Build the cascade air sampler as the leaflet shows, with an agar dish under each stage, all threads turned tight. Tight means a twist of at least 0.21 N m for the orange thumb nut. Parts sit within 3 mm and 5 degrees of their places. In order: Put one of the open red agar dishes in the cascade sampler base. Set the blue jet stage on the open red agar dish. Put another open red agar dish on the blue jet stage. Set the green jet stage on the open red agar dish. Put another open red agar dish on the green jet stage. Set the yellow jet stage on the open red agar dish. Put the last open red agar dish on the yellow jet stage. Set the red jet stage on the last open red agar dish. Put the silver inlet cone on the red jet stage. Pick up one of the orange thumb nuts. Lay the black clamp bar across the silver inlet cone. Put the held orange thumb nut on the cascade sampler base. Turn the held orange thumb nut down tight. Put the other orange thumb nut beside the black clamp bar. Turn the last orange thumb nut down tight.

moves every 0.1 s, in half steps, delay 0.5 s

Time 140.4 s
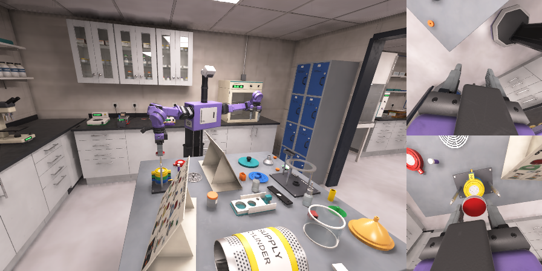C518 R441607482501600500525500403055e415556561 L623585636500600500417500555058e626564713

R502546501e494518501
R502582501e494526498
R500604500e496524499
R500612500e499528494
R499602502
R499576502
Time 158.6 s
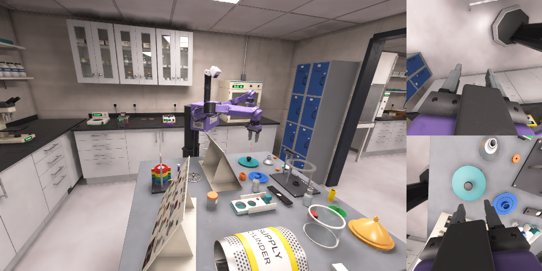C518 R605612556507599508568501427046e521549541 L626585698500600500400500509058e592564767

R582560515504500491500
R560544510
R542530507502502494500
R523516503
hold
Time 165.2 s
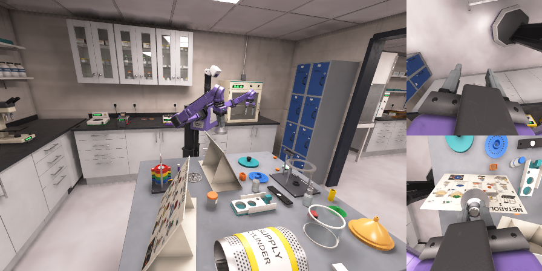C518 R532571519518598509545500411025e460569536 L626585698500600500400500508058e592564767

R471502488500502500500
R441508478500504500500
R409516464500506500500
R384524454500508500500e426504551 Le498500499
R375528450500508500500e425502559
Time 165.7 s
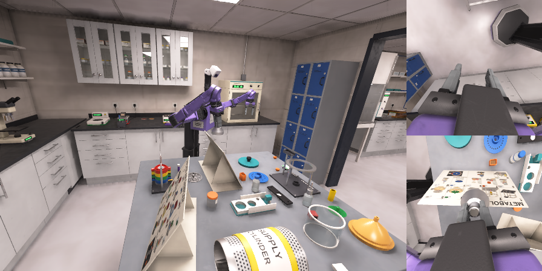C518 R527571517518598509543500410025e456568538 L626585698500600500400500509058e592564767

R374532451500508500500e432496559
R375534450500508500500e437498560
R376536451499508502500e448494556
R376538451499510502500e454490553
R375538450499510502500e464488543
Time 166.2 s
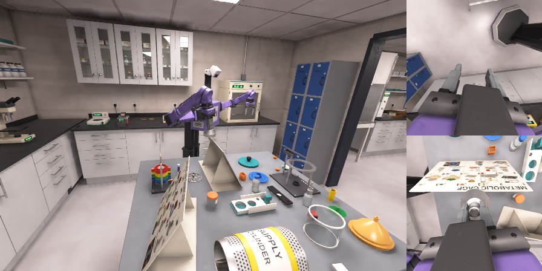C518 R510575509519598508540500408025e444569546 L626585698500600500400500509058e592564767

R375538450500508500500e471486538
R375536450500508500500e479486531
R375538450499508502500e486486522
R375538450499508502500e493494512
R376536451497508500500
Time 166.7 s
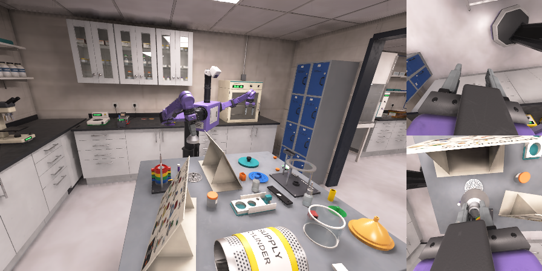C518 R483583498519598507534500406025e433568557 L626585698500600500400500509058e592565767

R390534456499508502500
R408530462e510504487
R433522472499504502500e508496489
R455514480
R477506490500502500500
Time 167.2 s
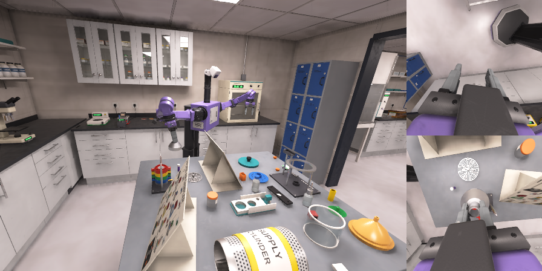C518 R457591488520598506529500404025e431566561 L626585698500600500400500509058e592564767

R492502497500502500500
hold
hold
R500498500
hold
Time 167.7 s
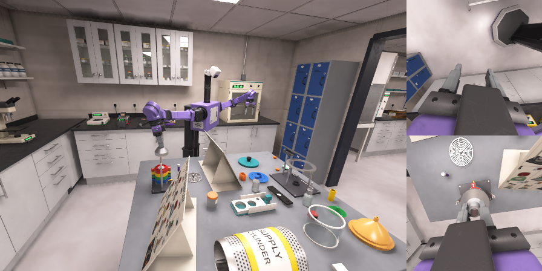C518 R442595482520598505525500403025e432566559 L626585698500600500400500509058e592564767

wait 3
R499516502
R495538504
R495570504
R496592502
R500596500
R500584500e497548508
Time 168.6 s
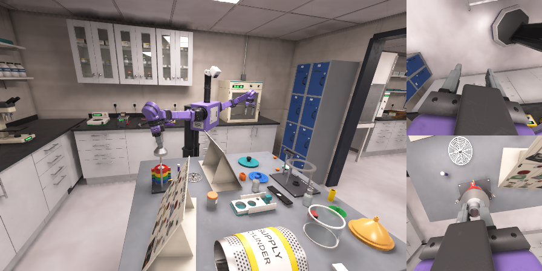C518 R442595481520598505525500403025e432566559 L626585698500600500400500509058e592564767

R502558501
R499536502
R499522502
R499514502
hold
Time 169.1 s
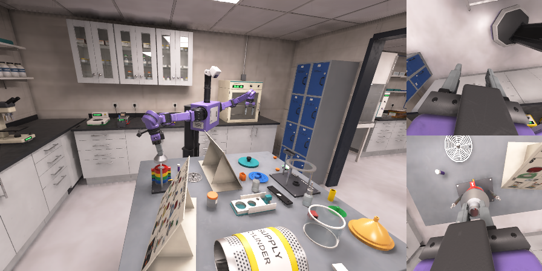C518 R442611482520598505525500403025e431575561 L626585698500600500400500509058e592564767

R500504500
hold
hold
R500500500
hold
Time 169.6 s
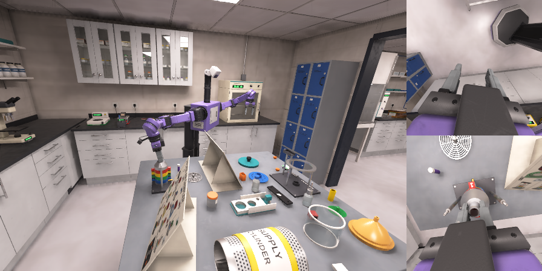C518 R442618482520598505525500403025e431579562 L626585698500600500400500509058e592564767

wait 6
R500500500500500500515
hold
hold
R500482500
R502452501
R510424507500498500500
R523408515499496502500
R546412532499494502500
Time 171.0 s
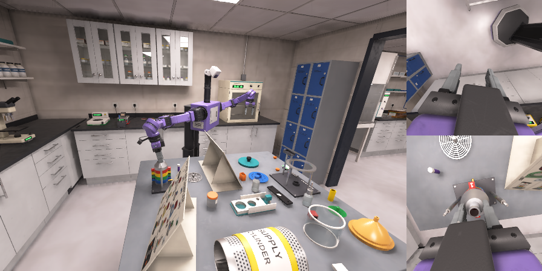C518 R442618482520598505525500403040e430579562 L626585698500600500400500509058e592564767

R571426549498490503504
R590442564498486503500e478474539
R599454571496484505500e481478535
R604458574498484503500e485480529
R606458576499486504500
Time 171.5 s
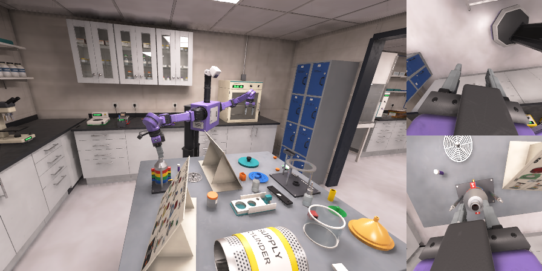C518 R444606483520598505526500403040e430571563 L626585698500600500400500509058e592564767

R606460576499486504500
R606462576499484504500
R607468577498484503500
R607472577498484503500
R609478578498484503500
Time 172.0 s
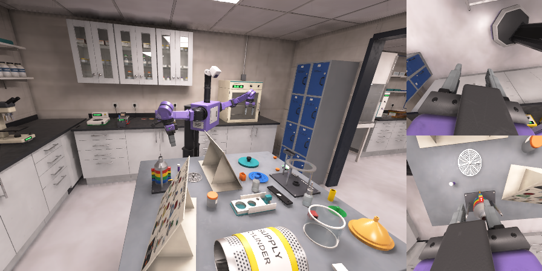C518 R462595497516599503535498406044e426566570 L626585698500600500400500509058e592564767

R609484578499484504500
R611490579499484504500
R612494578499486504500
R612496578499486504500e536486447
R612498578499484504500
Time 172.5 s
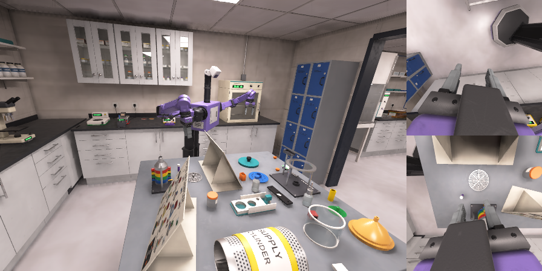C518 R484587512511599502545497411044e426559571 L626585698500600500400500509058e592564767

R611500579499484504500
R612502580499484504500e574510410
R612502580500484503500e593538395
R612500580499484502500e623560385
R612500578499484502500e649576387
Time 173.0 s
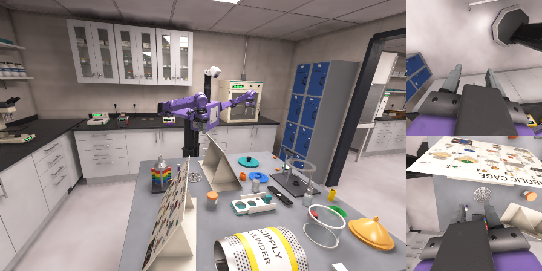C518 R507585529507600502554498416044e432554562 L626585698500600500400500509058e592564767

R612500578498486503500e676584401
R605500573499486504500e675568425 Le498500499
R596498566498488503500e655538452 Le500502500
R570498551498490503500e607508478
R538498529
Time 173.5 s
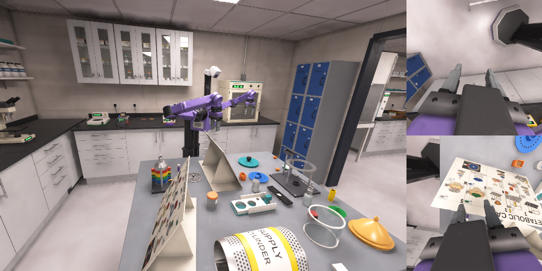C518 R530585546503600501564499423044e453562541 L626585698500600500400500509058e592564767

hold
hold
R498500499
hold
B500500501
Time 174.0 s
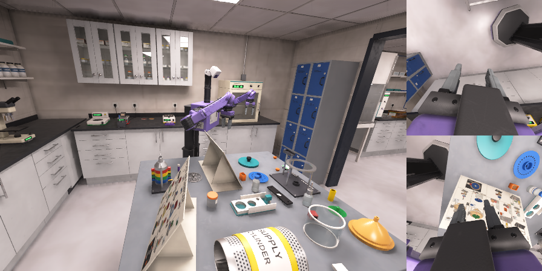C518 R550585559500600500571500429044e482570530 L626585698500600500400500509058e592565767

B500500506
B500500517
B500500529
R500500503 L500500503 B500500541
B500500550
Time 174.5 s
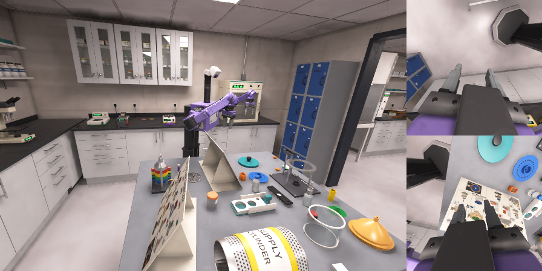C518 R550585560500600500571500430044e483570530 L626585698500600500400500509058e592565767

R502500504 B500500560
L499500504 B500500568
B500500575
R502498501 B500500579
B500500582
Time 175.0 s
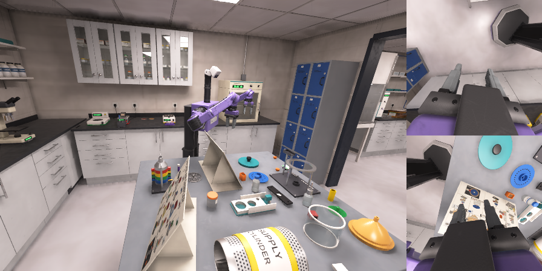C518 R560585565500600500577500436044e498570529 L623585709500600500400500500058e580565776

B500500584
B500500584
B500500582
B501500578
R498500499 B501500573
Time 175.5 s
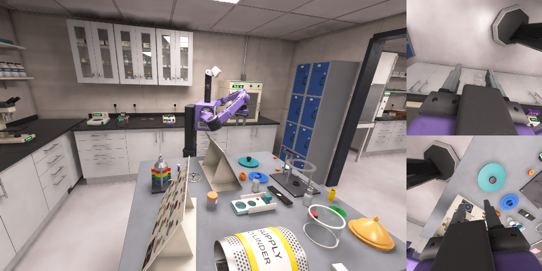C518 R583585583500600500591500458044e534570533 L607585739500600500403500474058e548565794

B500500567
B500500559
B500500549
R497500498 L500500497 B500500538
B500500527
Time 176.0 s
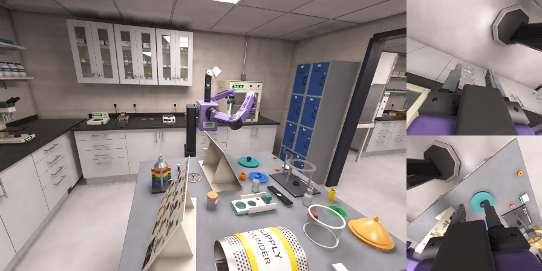C518 R604585611500600500599500485044e570570548 L582585767500600500415500448058e510565802

L502500497 B500500515
R501500496 B502500505
L502498497 B506500499
B513500497
B521500496
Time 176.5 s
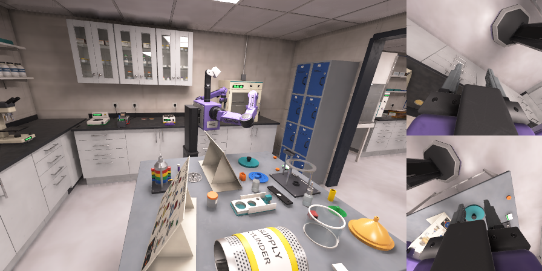C518 R612585630500600500600500504044e588570561 L562585780500600500426500433058e488565802

B529500495
B537500495
B543500494
B549500492
B555499490
